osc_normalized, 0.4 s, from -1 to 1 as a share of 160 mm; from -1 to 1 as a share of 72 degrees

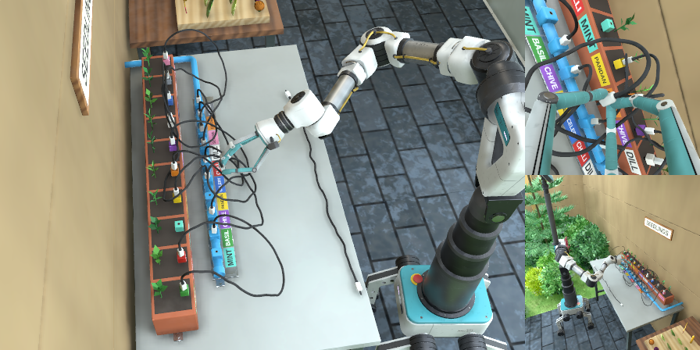R 751 -104 968, 80 29 -52, 56 -67 49, 9, tips 0 -14 198, -5 6 193, -10 3 197. Base. Camera 643 979 2294, 0 -62 -78, -100 1 0

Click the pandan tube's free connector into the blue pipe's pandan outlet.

[0.155, 0.035, -0.260, 0.079, -0.071, -0.056, 0.50, 0.000, 0.022, -0.017, 0.000, 0.000, 0.000, 0.001, 0.011, 0.013, 0.000, 0.000, 0.000]
